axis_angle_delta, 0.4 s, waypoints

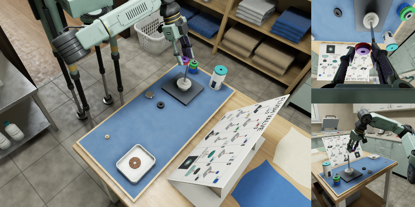R 649 151 228, 49 9 -87, -19 98 -1, 44. Base. Camera 1074 -384 804, -44 41 -80, 64 77 5

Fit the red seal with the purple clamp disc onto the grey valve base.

position: 0.0 3.3 -0.3; rotation: 0.10 -0.06 0.99 4.7; gripper: 3.5
base: 0.0 0.0 0.0
